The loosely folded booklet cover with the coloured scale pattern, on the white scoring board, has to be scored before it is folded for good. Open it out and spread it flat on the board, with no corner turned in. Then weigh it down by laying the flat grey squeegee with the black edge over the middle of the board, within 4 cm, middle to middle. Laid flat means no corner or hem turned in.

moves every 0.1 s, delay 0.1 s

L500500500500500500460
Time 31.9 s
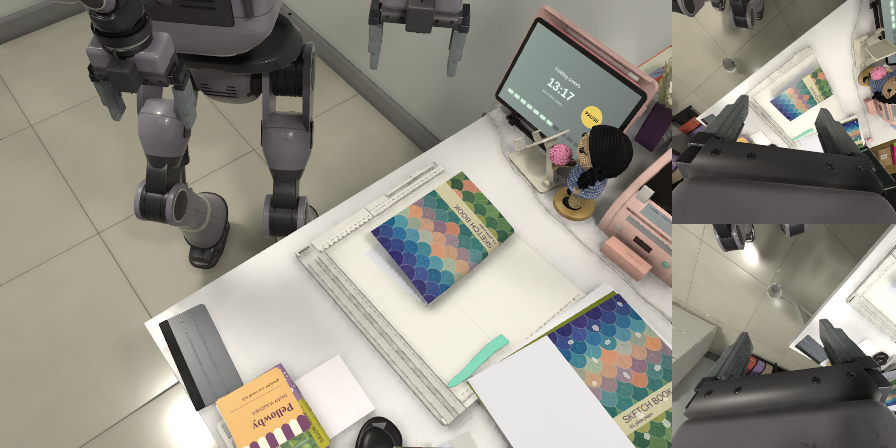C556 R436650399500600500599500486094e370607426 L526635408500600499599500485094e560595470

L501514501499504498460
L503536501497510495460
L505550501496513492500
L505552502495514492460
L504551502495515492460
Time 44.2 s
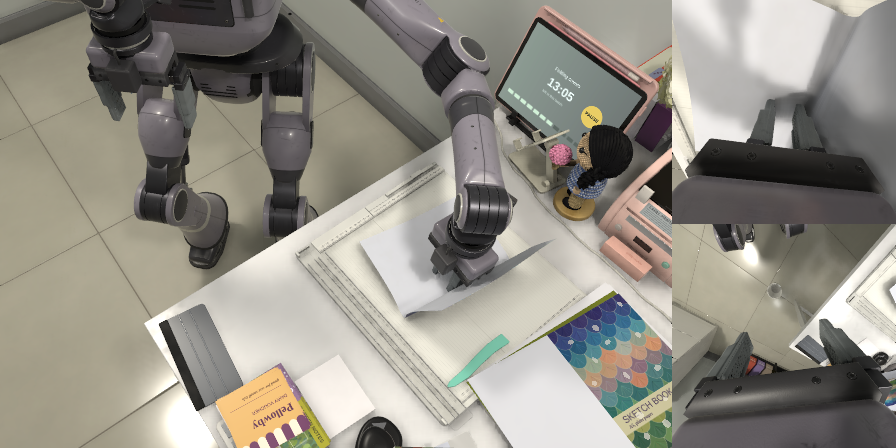C556 R436650399500600500599500486094e370607426 L546709365494599509554510417027e548658432

hold
hold
hold
hold
L501503500494500496500
L500504501488500492500
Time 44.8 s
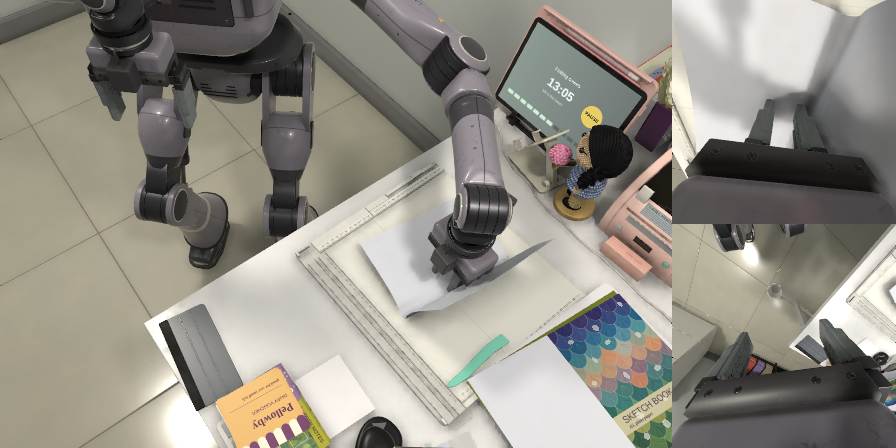C556 R436650399500600500599500486094e370607426 L546709365495600507554509417029e548659433

L500503501486500491500
L500500500486500491500
L500500500487500492500
L500501500489500493532
L500502500494500496500
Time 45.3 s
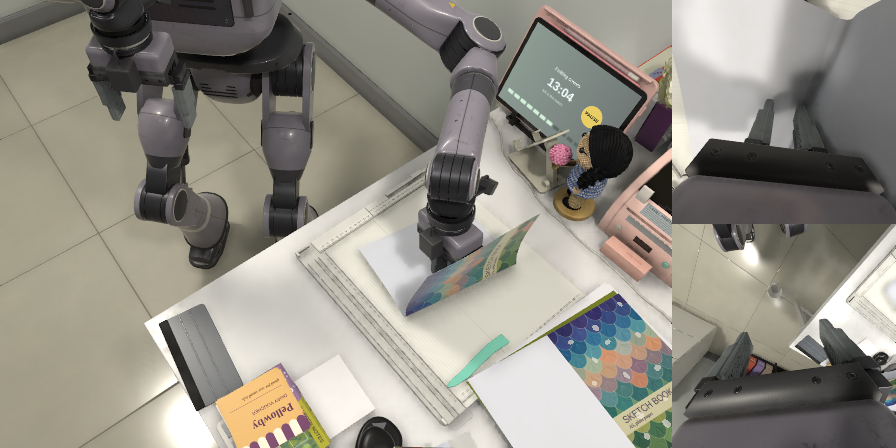C556 R436650399500600500599500486094e370607426 L546708365511598482554479418030e556658444

hold
hold
hold
hold
hold
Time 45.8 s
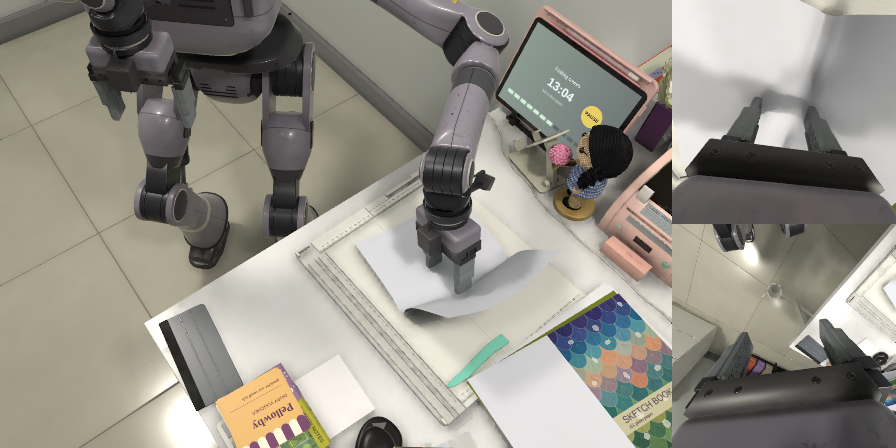C556 R436650399500600500599500486094e370607426 L546707365513597479553475419060e558657446

L500506500502500501500
L500505499504500502534
L500504500
hold
hold
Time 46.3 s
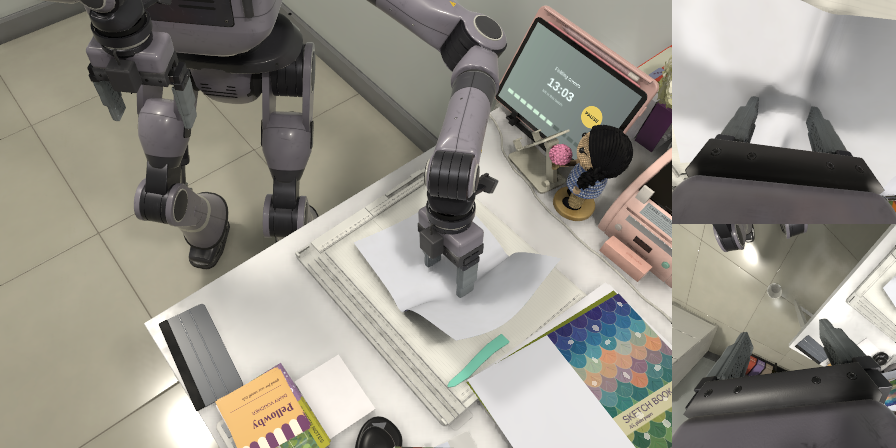C556 R436650399500600500599500486094e370607426 L546706364511598482554479419084e557657444

hold
hold
L500507500501501500500
L501508500505500502500
L501510499509500505500
